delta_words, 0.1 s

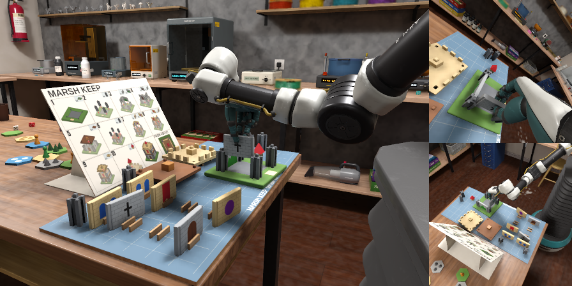R 67 228 864, 4 100 -1, 59 -2 81, 7, tips 15 36 124, 24 58 126, 7 59 125, -10 43 56, -22 42 51. Base. Camera 357, 0 27 96, 100 0 0

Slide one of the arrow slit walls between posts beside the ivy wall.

R right 2 down 10 near 1 tipleft 1 close 7t502512496i498492497m500496498r500500500l501500500 B500500500
